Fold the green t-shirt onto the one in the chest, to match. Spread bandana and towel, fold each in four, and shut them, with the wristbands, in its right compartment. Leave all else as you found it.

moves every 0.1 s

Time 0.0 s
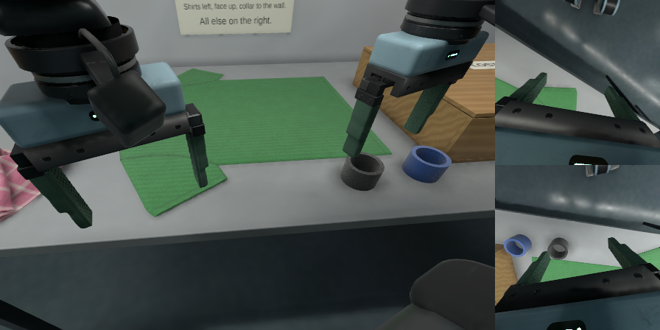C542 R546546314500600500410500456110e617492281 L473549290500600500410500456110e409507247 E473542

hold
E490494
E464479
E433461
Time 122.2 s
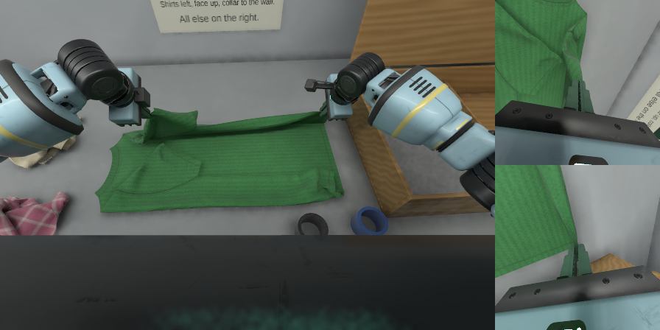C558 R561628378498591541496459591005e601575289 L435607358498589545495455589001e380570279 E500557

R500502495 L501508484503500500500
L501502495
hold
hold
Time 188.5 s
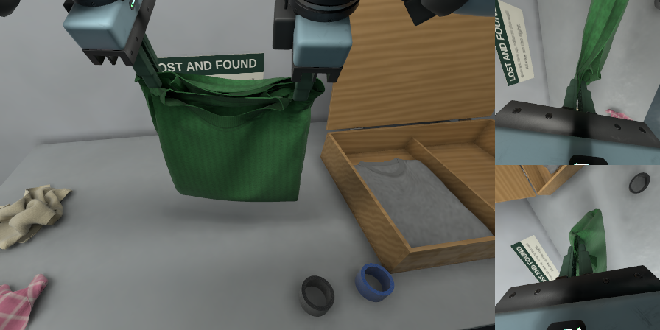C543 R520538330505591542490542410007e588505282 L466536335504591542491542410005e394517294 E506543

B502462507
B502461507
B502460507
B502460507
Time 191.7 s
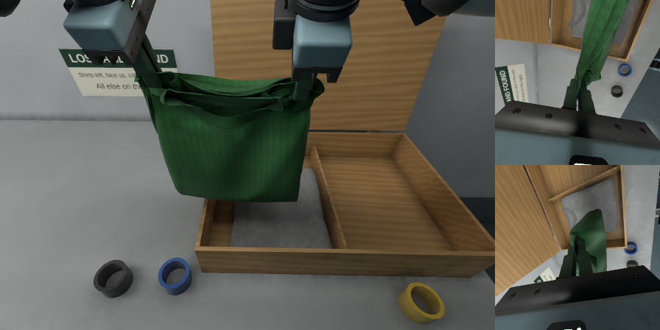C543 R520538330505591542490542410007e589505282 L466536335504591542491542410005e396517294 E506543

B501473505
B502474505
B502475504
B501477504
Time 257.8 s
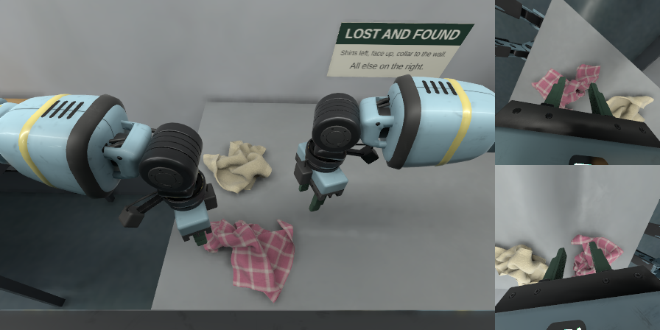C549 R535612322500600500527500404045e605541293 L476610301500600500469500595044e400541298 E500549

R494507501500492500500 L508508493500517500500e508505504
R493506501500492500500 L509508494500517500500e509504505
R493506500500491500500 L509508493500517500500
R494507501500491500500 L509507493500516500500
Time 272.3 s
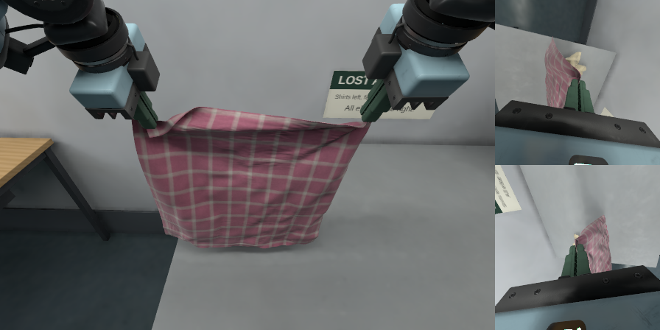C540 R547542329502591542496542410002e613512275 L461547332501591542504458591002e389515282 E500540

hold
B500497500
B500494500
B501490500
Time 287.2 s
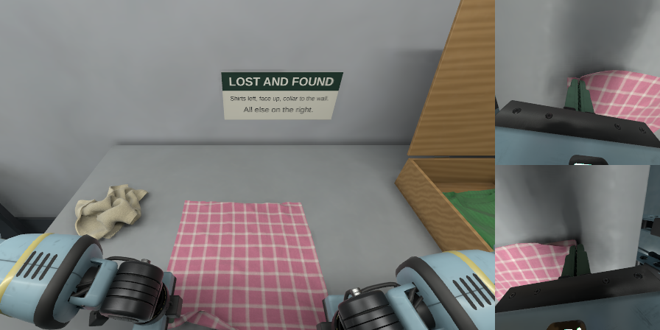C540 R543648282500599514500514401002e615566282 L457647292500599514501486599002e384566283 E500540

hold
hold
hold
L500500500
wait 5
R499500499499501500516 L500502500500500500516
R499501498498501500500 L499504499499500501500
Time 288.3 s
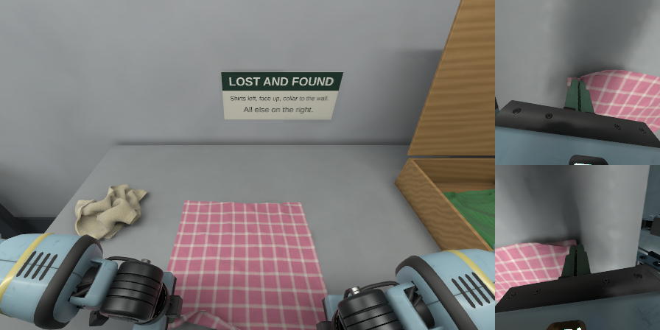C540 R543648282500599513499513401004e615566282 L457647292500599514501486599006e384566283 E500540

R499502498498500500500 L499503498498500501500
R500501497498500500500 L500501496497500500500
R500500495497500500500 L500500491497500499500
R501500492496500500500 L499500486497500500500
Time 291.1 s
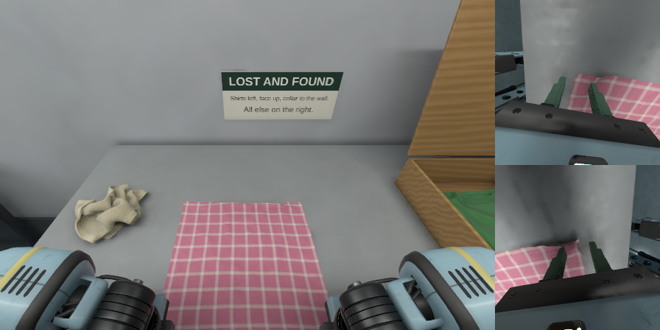C540 R545649279500600505500505400044e616566280 L455648279500600504501496600044e382567281 E500540

R500505500 L500506500
R499504500 L500505500
R500503500
R500501500
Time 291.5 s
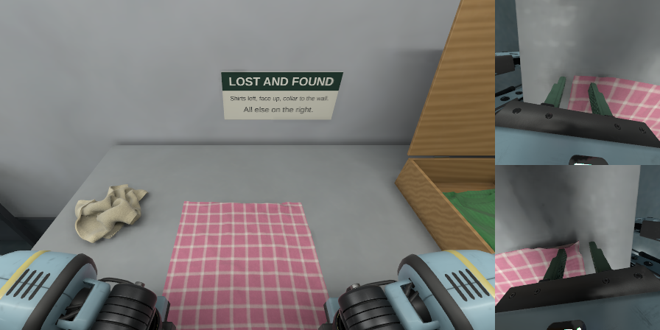C540 R545651279500600505500505400044e616567280 L455650279500600504501496600044e383569281 E500540

hold
hold
R500502500 L500501500
L500502500
R500503500 L500503500
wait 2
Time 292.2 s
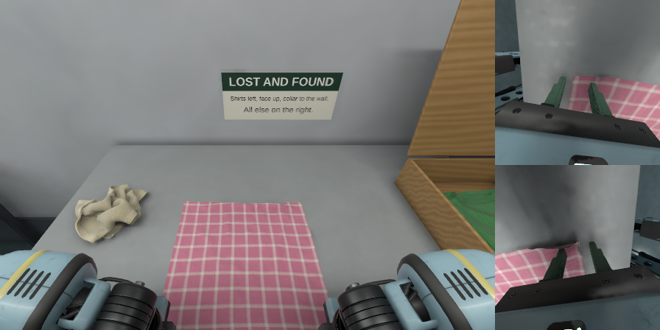C540 R545651279500600504500504400044e616567281 L455650280500600504501496600044e383569281 E500540

R500503502501500500493 L500502502500500500493
R500503504501500500486 L500502503501500500486
R500503505 L500502507
R500502509501500500492 L500502508501499500490
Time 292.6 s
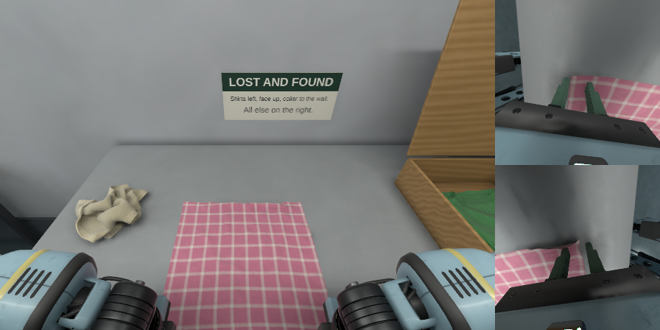C540 R545651280500600503500503400031e615567281 L455650280500600504501496600031e383569282 E500540

R500502510 L500502509501499500490
R500502507501500501490 L500502507501500500492
R500502506502500501490 L500502506
R500502504501500500496e498497502 L499502504500500500494
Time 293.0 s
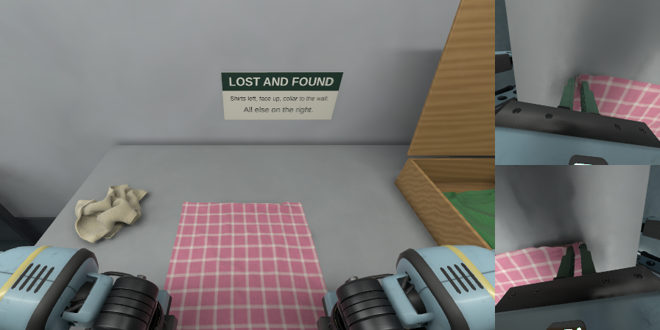C540 R545651282500600505500505400013e616567281 L456650283500600505501495600007e383568282 E500540

R500502505 L499502504
R500502505 L499502504500500500495
R500502504 L500502504
R500502504 L500503504
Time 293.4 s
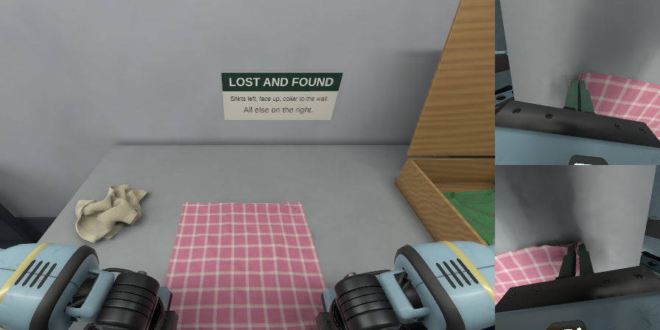C540 R545652284500600505500505400008e615566282 L456650284500600504500496600002e383568282 E500540

hold
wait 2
R500502501 L499502502
R501499503 L499499503
R501495504 L500495504
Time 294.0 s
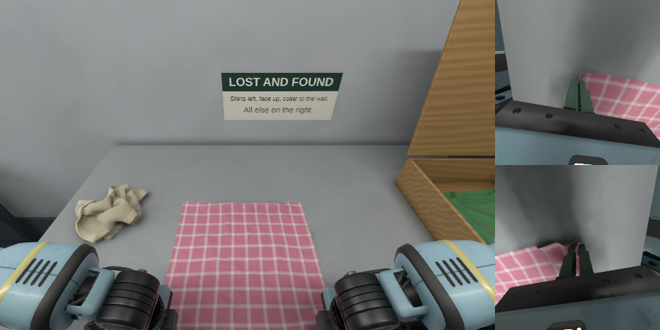C540 R545651285500600505500505400007e615566282 L455650285500600504501496600002e383567282 E500540

R500492504500500500495 L500492505
R500490505500500500493 L500491505
R499487509 L500488509
R499484514 L499484514
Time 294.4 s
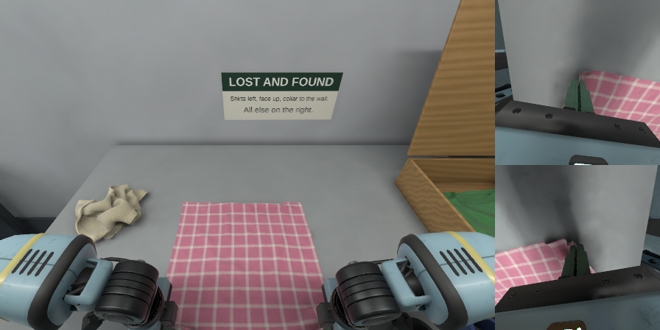C540 R545647287500600505500505400002e616563282 L455646288501600505501495600002e382565282 E500540

R500483517 L498483517
R500485515 L499485516
R500491509501500500500 L499491510
L500497504501500500500
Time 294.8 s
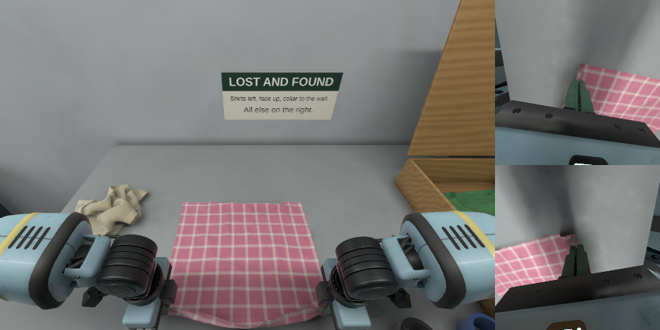C540 R544641293500600505499505400002e616558283 L455640294500600504501496600002e382560283 E500540

R500500500 L500500500
hold
hold
hold
R500498501 L500498502
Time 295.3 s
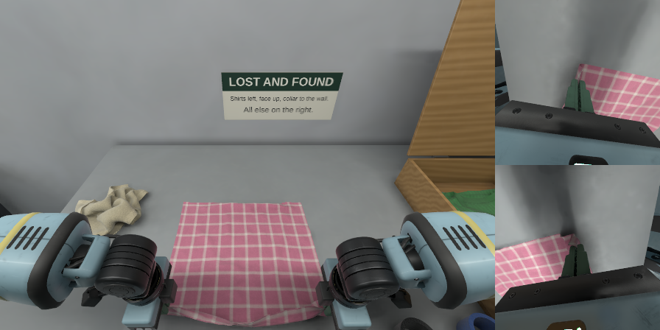C540 R545641293500600506499506400002e616558283 L455640294500600505501495600002e382560283 E500540

R499490510 L500489511e501490503
R499480521501500500500 L499480522501500500500e501484504
R499475526 L499475527
R500475526501500499500 L498475526
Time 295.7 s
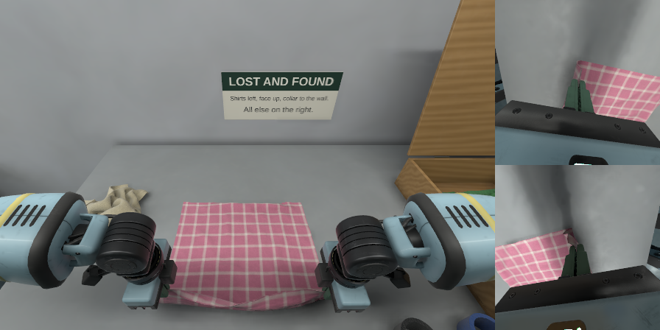C540 R544633301500600506499506400002e616554283 L455632302500600506501494600002e382555284 E500540

R499474525e497482504 L498474526501500500500
R499475525501500500500e495482504 L498475526
R499475525 L499474526501500500500
R499475525501500500500 L499475526
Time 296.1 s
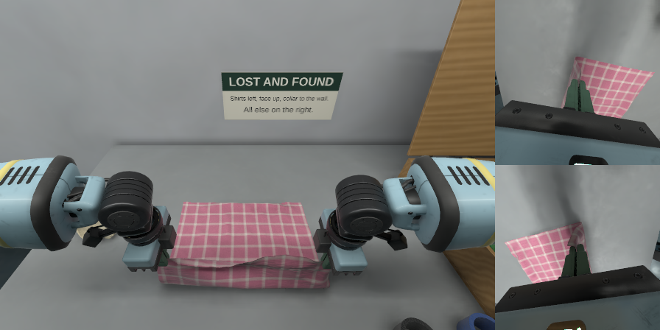C540 R544623311500600508499508400002e614546285 L454622312500600507501493600002e382549285 E500540

R499474525 L498475526501500500500
R499477525501499500500 L498477526502500500500
R499487526 L498486527
R499497527502500500500 L499497527501500501500e509496507
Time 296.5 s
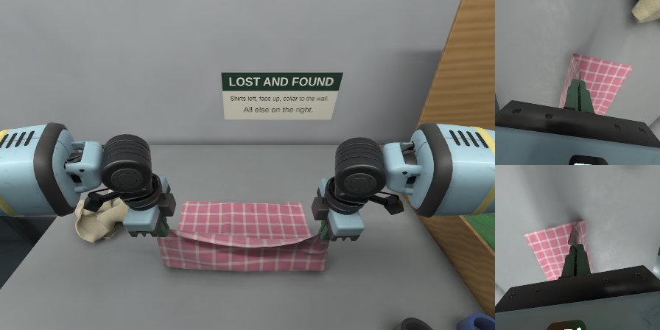C540 R544612323500600509500509400002e612542287 L453612325500600509500491600002e384545286 E500540

R498503528 L499503528e510499508
R498504527 L499505528502500500500e509502507
R498511524501500500500 L498511526e509506507
R498517522502500500500 L498517523
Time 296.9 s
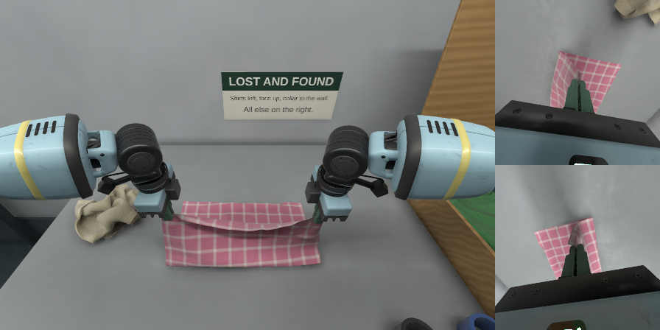C540 R543614333500599510500510401002e607544290 L453613335500599510500490599002e389545289 E500540

R499521521 L499521521501500500500
R499520522502500500500 L499520521502500500500
R498520522e487508507 L499520521
R498520521 L498521521501500500500
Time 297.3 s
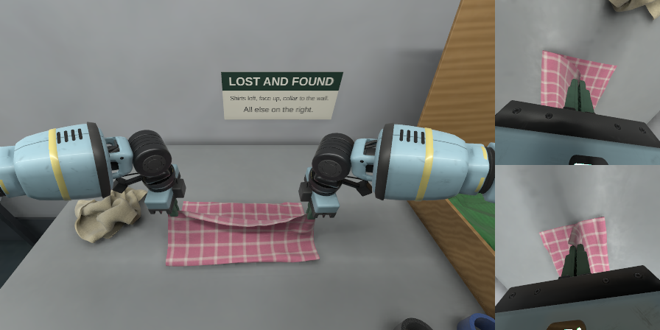C540 R543624344500599512500512401002e602549293 L453623346500599512500488599002e393550292 E500540

R499520521501500500500 L498521522502500500500
R499520521 L499520522
R498520521502500500500 L499520521
R498519520 L499520520501500500500
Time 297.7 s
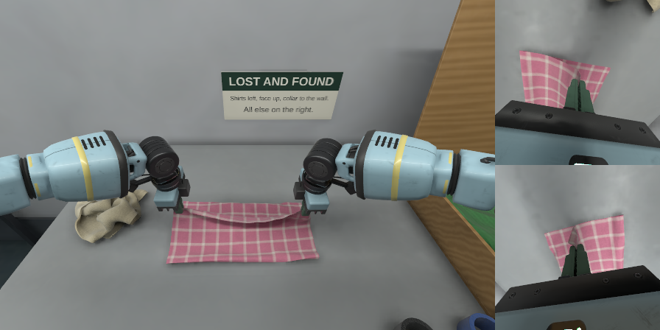C540 R542633353500599513500513401002e595554296 L452632356500599513500487599002e400556295 E500540

R499516517 L499516517
R499512514 L500512514
R499510512501500500500 L500510512502500500500
R499511511 L499510510
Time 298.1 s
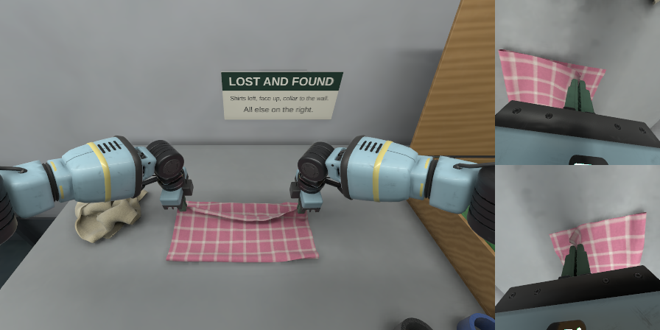C540 R542639360500599514500514401002e590559298 L452638362500599514500486599002e405561297 E500540

R500511511501501500500 L499510511
R499510511 L500510511e513504504
R499510511501500500500 L500511511
R499509511 L500509511501500500500
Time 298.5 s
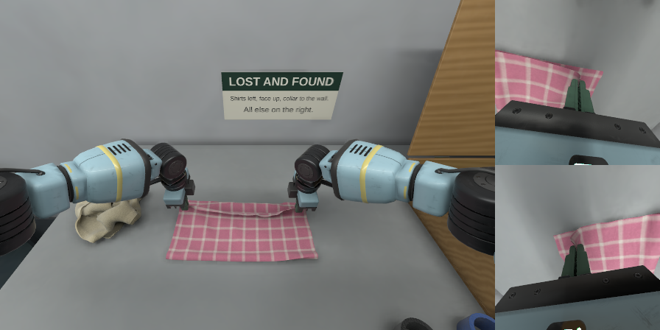C540 R542643364500599515499515401002e585562299 L452642367500599515500485599002e410563299 E500540

R500507506501500500500 L499507506
R500502502
hold
hold
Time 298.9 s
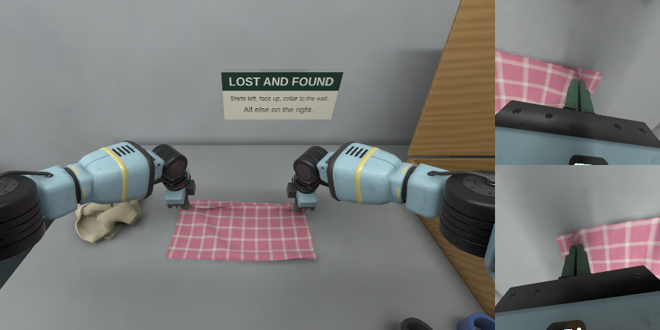C540 R542645367500599516500516401002e583564299 L452644369500599516500484599002e412564299 E500540

hold
hold
hold
R499502502 L500502504
R499504505 L499505508
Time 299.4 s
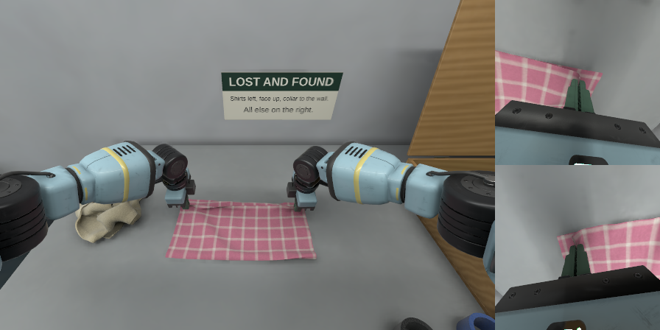C540 R542646367500599516500516401002e583564299 L452645370500599515500485599002e413565299 E500540

R499505506 L500506509
R500505506 L500504509
R500505506 L500503509
R500505505 L500504508
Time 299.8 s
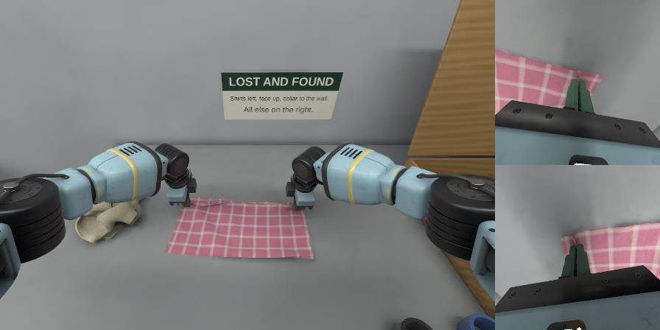C540 R542648370500599516500516401002e579566299 L452647374500599515500485599002e418567300 E500540

R500503503 L500503505
hold
hold
hold
hold
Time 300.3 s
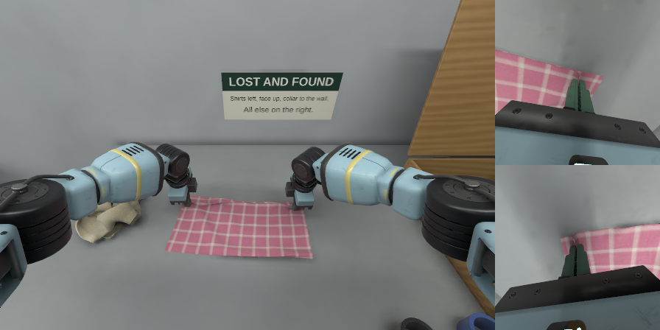C540 R542648370500599516500516401002e578567299 L452648375500599515500485599002e420568300 E500540

R500500501500500500515 L500500501500500500514
R500500502 L500500502
R500500503 L501501502
R500500504 L500501503
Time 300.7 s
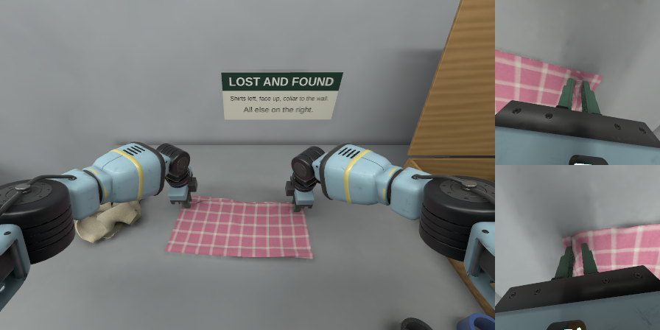C540 R542648371500599516500516401017e577567299 L452648375500599515500485599016e421568300 E500540

R500500507501500501500 L500500507502500500500
R500500511503500501500 L499499512504500501500
R499500513504500500500 L500500514505500501500
R499500514504500500500 L501500514505500500500
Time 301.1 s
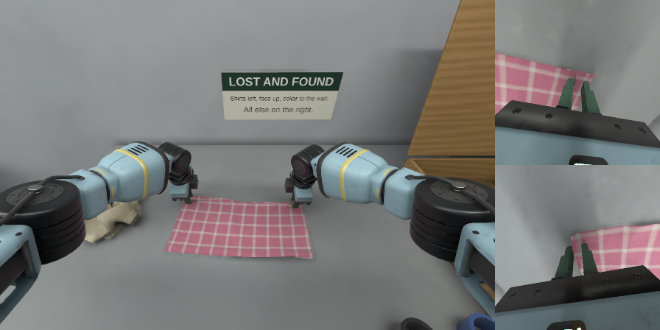C540 R542648376500598520500520402017e574568300 L452648380500598521500479598016e425569301 E500540

R500501514504500500500 L500500514505500500500
R500501513505500500500 L499500514504500500500
R500500514505500500500 L499501514504500500500
R500498513504500500516 L500499513505500500517
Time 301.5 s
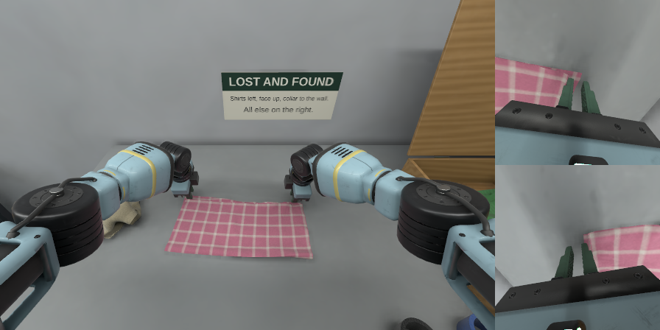C540 R542648382500596527500527404018e570569300 L452648386500596527500473596016e431571301 E500540

R499490506 L501490507504500500500
R500481499501500500500e515484503 L500482501502500500500
R501476496501500500500e519479503 L499478498502500500500
R501477495501500500500 L500479497
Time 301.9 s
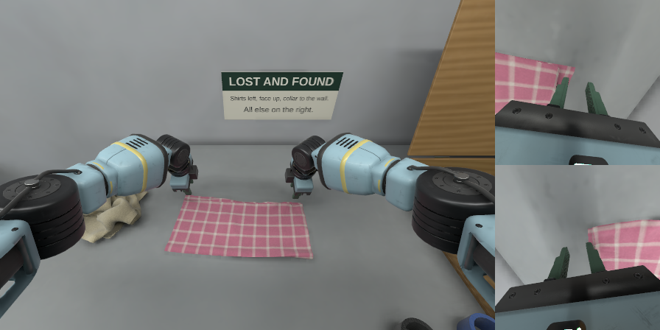C540 R542640382500596529500529404033e574564301 L452640387500595531500469595033e425567301 E500540

R500477496 L500478498501500500500e483482501
R500479496 L500480498501500500500e485484501
R500487498500500500500 L499488498501500500500e491491500
hold
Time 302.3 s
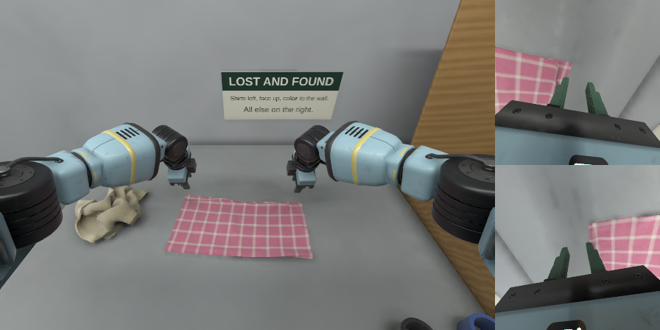C540 R542633381500596530500530404033e579559301 L452633386500595533500467595033e419561302 E500540

L500500500
hold
R500499500
hold
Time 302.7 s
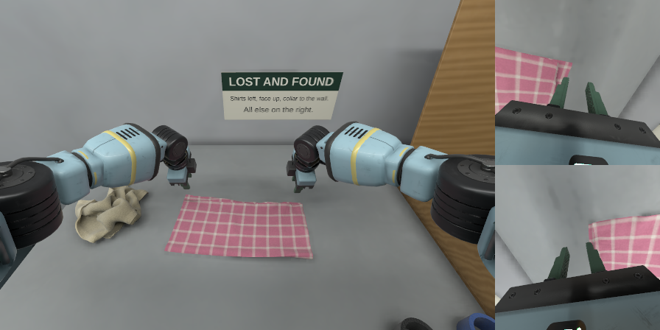C540 R542633381500596529500529404033e579559301 L452634386500595532500468595033e419561301 E500540

hold
L500499501
hold
hold
hold
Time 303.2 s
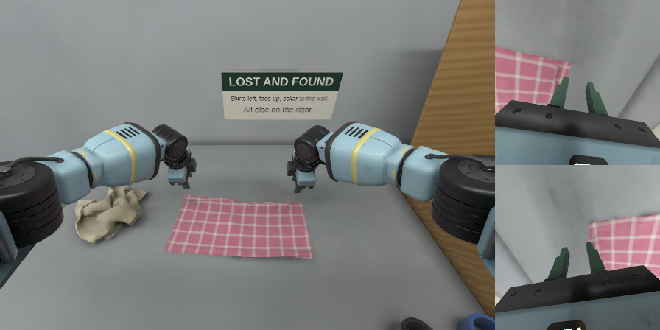C540 R542633381500596529500529404033e579558301 L452633387500595532500468595033e419561301 E500540

R490495487499507501516 L503495494498507502515
R479489474497514503500 L506489488497514503500
R475486469497517503500 L506485486496516504500
R475487469497517503500 L506487486496517504500
